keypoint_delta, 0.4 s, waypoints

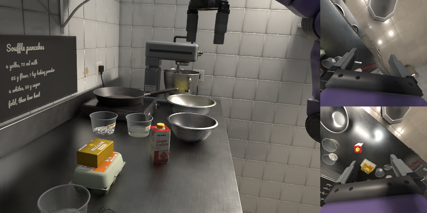R 118 -1 705, 0 100 0, 57 0 -82, 94. L 318 69 362, 0 100 0, 57 0 -82, 94. Camera 1320, 2 27 96, 100 -6 0

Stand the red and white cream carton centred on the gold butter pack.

R470580493477488513539505578 L500500500
